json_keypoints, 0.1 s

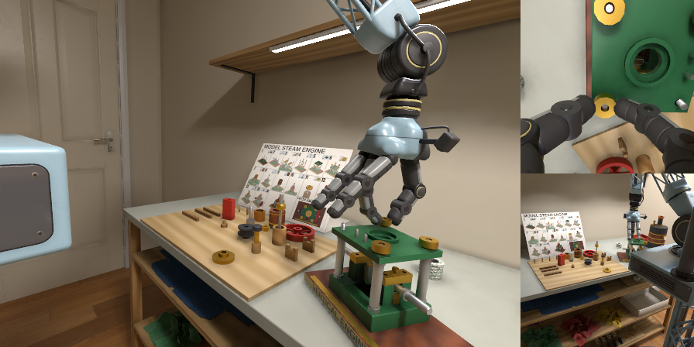R 629 -216 964, -4 2 -100, -85 52 4, 18, tips 0 -24 174, 30 126 155, 0 17 177, -30 123 159. Camera 132 -349 1096, 73 66 -15, 68 -74 5
{"arm": {"points": [633.7, -218.5, 1083.7, 645.3, -225.6, 963.0, 613.0, -205.8, 964.6], "thumb": [0.0, -24.2, 174.3], "index": [30.3, 126.5, 154.9], "middle": [0.0, 17.0, 176.8], "ring": [-30.3, 122.6, 158.9]}}

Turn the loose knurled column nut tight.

{"arm": {"points": [634.8, -218.8, 1084.4, 640.8, -222.3, 964.0, 620.1, -209.9, 965.0], "middle": [0.0, 10.5, 174.3], "ring": [-30.3, 124.1, 157.9]}}
